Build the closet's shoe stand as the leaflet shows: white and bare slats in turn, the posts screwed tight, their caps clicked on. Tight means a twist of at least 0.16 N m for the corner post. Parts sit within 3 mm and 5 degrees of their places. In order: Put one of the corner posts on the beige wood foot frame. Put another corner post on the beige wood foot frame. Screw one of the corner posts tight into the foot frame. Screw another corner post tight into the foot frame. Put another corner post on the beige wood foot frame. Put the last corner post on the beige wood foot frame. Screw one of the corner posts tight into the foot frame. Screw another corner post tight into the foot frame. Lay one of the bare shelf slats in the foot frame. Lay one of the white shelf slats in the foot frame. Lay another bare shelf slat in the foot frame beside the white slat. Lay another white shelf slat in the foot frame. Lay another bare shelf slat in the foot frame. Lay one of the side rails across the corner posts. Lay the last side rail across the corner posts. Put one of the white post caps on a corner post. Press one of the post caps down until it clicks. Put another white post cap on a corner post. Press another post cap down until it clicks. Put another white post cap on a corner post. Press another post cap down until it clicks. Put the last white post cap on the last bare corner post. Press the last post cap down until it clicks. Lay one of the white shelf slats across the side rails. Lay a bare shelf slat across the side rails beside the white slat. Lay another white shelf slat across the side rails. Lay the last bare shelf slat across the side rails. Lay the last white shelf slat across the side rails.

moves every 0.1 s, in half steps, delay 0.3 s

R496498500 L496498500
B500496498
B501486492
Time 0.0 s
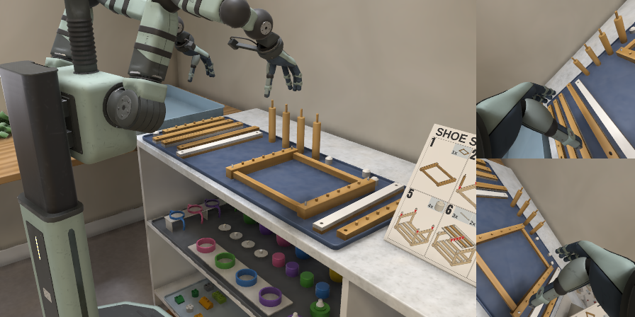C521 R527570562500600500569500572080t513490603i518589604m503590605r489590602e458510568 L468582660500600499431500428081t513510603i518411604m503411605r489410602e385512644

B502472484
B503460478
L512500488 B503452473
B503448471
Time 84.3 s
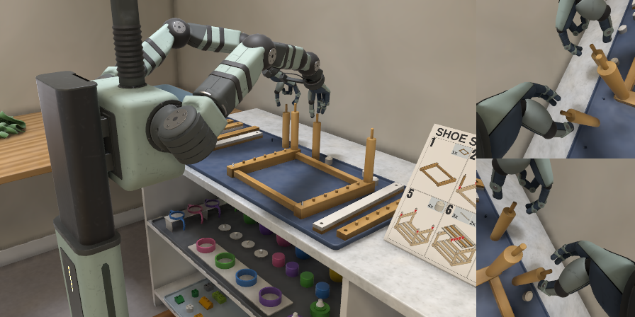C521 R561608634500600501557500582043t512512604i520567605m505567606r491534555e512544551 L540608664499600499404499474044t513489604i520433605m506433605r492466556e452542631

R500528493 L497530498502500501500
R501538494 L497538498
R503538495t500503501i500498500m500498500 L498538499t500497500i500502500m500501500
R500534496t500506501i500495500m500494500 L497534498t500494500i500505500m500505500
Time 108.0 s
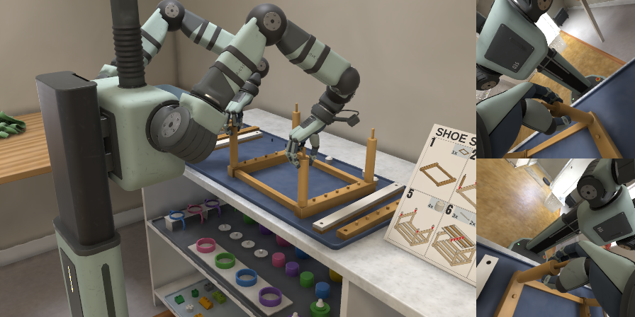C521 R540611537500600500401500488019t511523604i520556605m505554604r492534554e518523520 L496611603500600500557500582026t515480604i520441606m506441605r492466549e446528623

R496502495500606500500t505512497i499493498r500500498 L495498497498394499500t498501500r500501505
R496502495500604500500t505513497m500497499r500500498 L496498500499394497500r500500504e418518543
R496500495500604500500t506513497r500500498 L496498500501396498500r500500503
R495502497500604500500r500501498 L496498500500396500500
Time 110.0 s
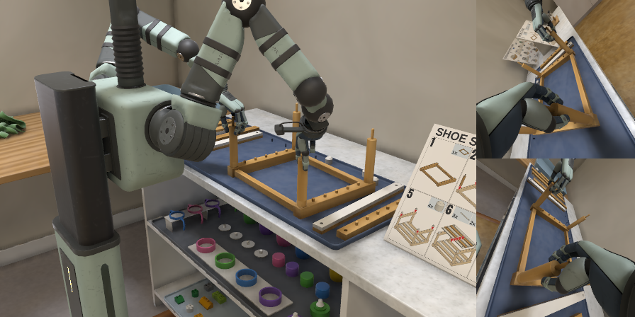C521 R540611536500600500478500598028t511519604i521560605m505559605r492535548e509515513 L494611603500600500423500564020t514475604i520445605m505442605r492466553e417533641

R498498499500396500500m500501500e531526511 L504498498502606501500t498490497r500500498
R498498496500398500500e519524523 L503498495502606501500i499505498m500503499r500500498
R497498498500398500500r500500501e506520538 L503500495500606500500r500500498
R496498500500402500500 L502500497500602500500t497490497r500499498
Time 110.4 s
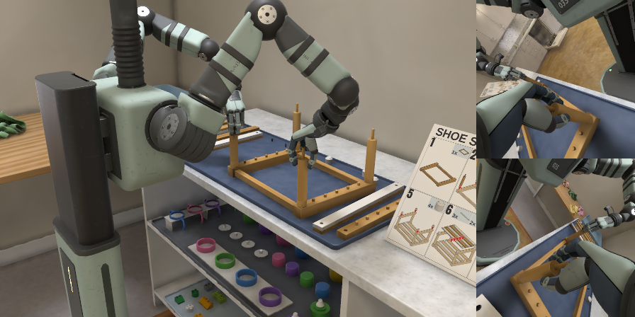C521 R540611537500600500415500552029t512518604i520560605m505560605r492534554e518522517 L495611604500600500492500600019t515475604i520445605m505442605r492466551e434532635

R496498500498420499500 L500498496502584501500
R496498500497442501500t500502500i500498500m500499500e478510550 L500498496502560501500t498493498i499504499m500502499
R497498498499468502500t500505500i500495500m500496500 L500498496502532501500t500498500i500501500m500501500
R497500498500492500500i500495500 Lt501501500i500499500m500501500r500501501
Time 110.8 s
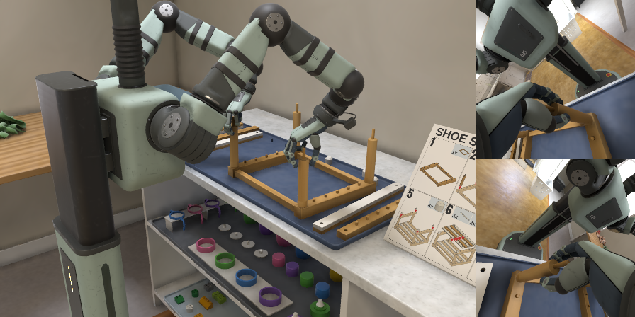C521 R540611537500600500402500480029t513518604i520560605m505560605r492534555e515525529 L495611604500600499563500577019t515475604i520445605m505442605r492466548e451527616

R498500499501504498500t500504500i500495500m500496500 L499498497503498499500m500499500
R498500499501512498500t500499500i500500499m500496500 L498500499501490498500t500501500i500499500
R498500499500528500500t500502499i500498499m500501500 L498500499500472500500m500499500
R498500499500546500500t501507498i499495499m500499499r500500499 L497500498500452500500t499502500i500498500m500498500
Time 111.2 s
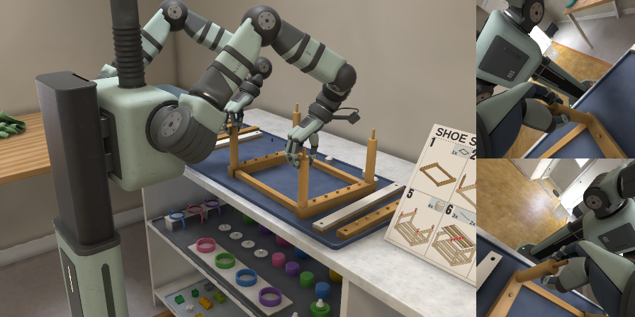C521 R540611537500600500408500461023t513522605i520557606m505557605r492534555e513526532 L495611603500600500578500563021t516476604i520443605m505441605r492466549e454527611

R499502497500572500500t502512497i499493499m500497499r500500497 L497498498500426500500m500499500
R498500496500594500500t502512497i499492498 L497498498501406498500t500501500
R497500498500604500500m500497499 L496498500501396498500m500502500
R495500497501606498500t505511497i499492498m500498499r500500498 L494498499498394499500
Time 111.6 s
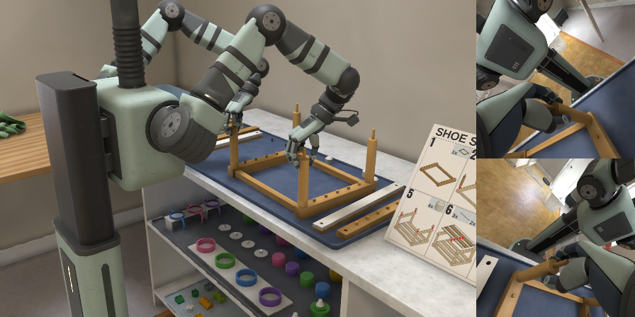C521 R540611537500600500401500487020t511523604i520556605m505555604r492534555e518524521 L496611603500600500558500582025t515478604i520441605m505439605r492466549e446529623

R495500497501604498500r500500498 L494496499498394499500t500501500r500500501e411526562
R495500497500604500500r500500498 L493496500500396500500t499502500m500499500r500500503
R495500497502604501500t507512497r500500498 L495498501501396498500m500499500
R495500497500606500500 L497500498499394497500t498502500i500499500r500500503
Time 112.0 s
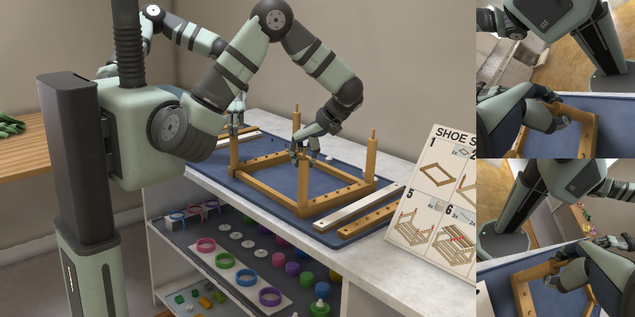C521 R541611537500600500427501568017t509523604i520555605m505552603r492534551e515518507 L495611603500600500473500596025t515478604i520441605m505441605r492466549e427533639

R495502497500606500500i499494498r500501498e442474536 L497500498498394499500r500500502
R494500499500602500500e443488594 L496500500498398499500r500500502
R496500500500582500500e451502605 L496498502499418497500t499501500r500500502
R496500502501560498500t508512497i499493498r500501499e461506579 L497498501501440498500
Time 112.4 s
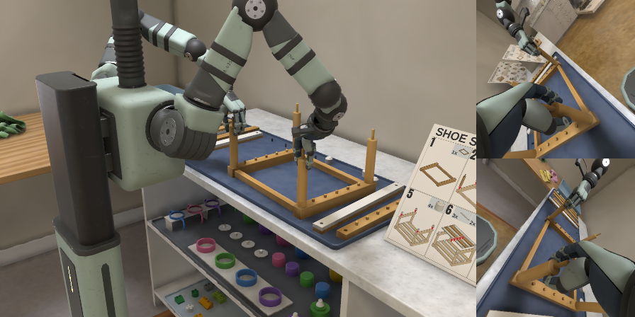C521 R541611536500600500487500599017t509523604i520555605m505552603r492534549e504511505 L494611603499600500417500556028t514480604i520440605m505440605r492467553e415532641

R496500502501532498500 L498500499500468500500
hold
Lm501500500
hold
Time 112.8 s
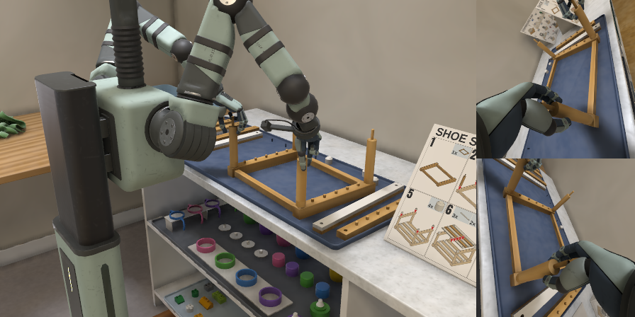C521 R541611535500600500542500591017t511523604i520555605m505551603r492536548e496511521 L494611603500600500400500504029t513481604i520440605m505439605r492467555e418525634

hold
hold
R496500502500500500500 Lm500501500
Lm500501501
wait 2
R493500500500498500500t503506499i499496499 L500500504t500497500i500503500r500500501
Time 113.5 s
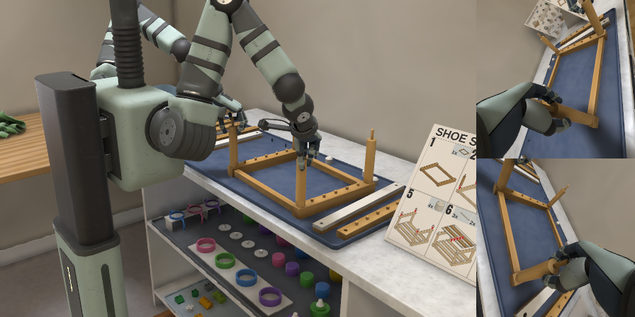C521 R541611535500600500543500590017t512523604i520555605m505551603r492536548e496511521 L494611603500600500400500503029t513481604i520440605m506439606r492467555e418525634

R489500498500496500500t500499500i500499500 L500500507500502500500t500496500i500505500m499500499
R489500498500494500500i500501500m500501500 L500500504500504500500
R491500499500490500500m500501500 L497498501500510500500t500497500i499500500
R493500500500474500500t501499500m500502500 L497498501500526500500t500501500i499501500
R496500500498452499500t501499500i500501500 L497498501500548500500t500497499i499503499m500502499r500500499
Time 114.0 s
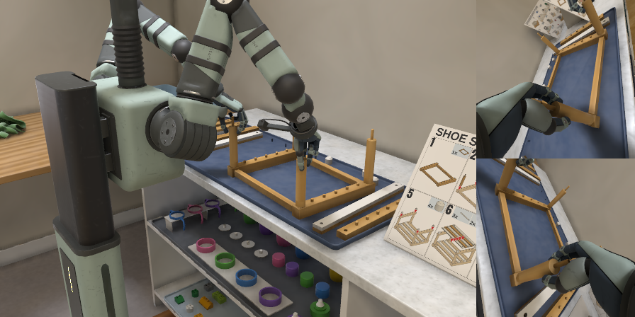C521 R540611535500600500540500592021t511521604i520557605m505552603r492536548e496511520 L495611604500600500400500506025t513478604i521443605m505440605r492467556e418526634

R497500501498426499500t501497500i500503500m500502500 L500498500500574500500t500496499i500504499m500503499r500500498
R497498501500408500500 L502498501500594500500t500495499i500505499r500500497e505540531
R498498499500398500500i500501500e561530494 L503500499500604500500
R500500500500396500500t499500500 L501500498501606498500t500495499m500502500r500500498
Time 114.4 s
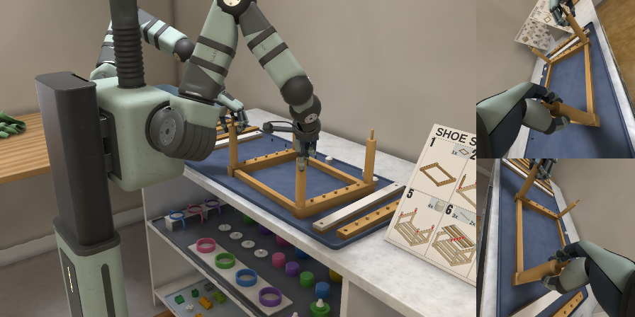C521 R539611536500600500498500600025t512520604i520559605m505556604r492536548e502512516 L495611604499600500412500548022t513477604i520443605m505442604r492467554e415531640

R500500500500398500500 L501500498501606498500t500494499i499505499r500500498
R498498499500398500500t500501500m500501500r500499502e539530509 L501500498502606501500t500492498m500502500r500500498
R497498498499398502500t501500500i500501500m500503501r500499504e531526511 L501500498502608501500t500491498i499506499r500500498
R497498498499398502500e520524521 L501500498502608501500t500491497i499507498m500503499r500500498
